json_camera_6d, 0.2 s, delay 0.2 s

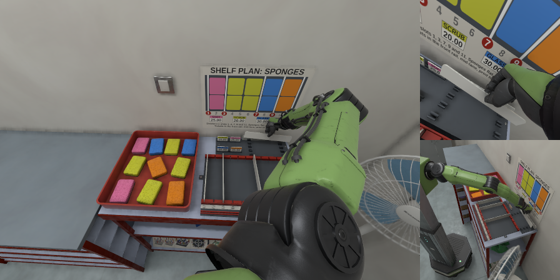R 321 -32 894, -6 68 73, 1 -74 68, 0, tips 15 40 124, 24 54 125, 7 53 125, -10 43 56. Base. Head -49 46. Camera 717, 0 -70 -72
{"arm": {"position": [0.321, -0.032, 0.894], "rotation": [-0.998, -0.054, -0.036, 0.015, -0.735, 0.678], "gripper": 0.000, "thumb": [0.015, 0.040, 0.124], "index": [0.024, 0.054, 0.125], "middle": [0.007, 0.053, 0.125], "ring": [-0.010, 0.043, 0.056]}, "base": [0.000, 0.000, 0.000], "head": [-0.851, 0.798]}

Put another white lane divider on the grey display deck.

{"arm": {"position": [0.312, -0.043, 0.903], "rotation": [-0.999, -0.026, 0.023, 0.034, -0.810, 0.586], "gripper": 0.000, "thumb": [0.016, 0.053, 0.120], "index": [0.023, 0.049, 0.123], "middle": [0.005, 0.046, 0.122], "ring": [-0.010, 0.043, 0.056]}, "base": [0.000, 0.000, 0.000], "head": [-0.850, 0.798]}
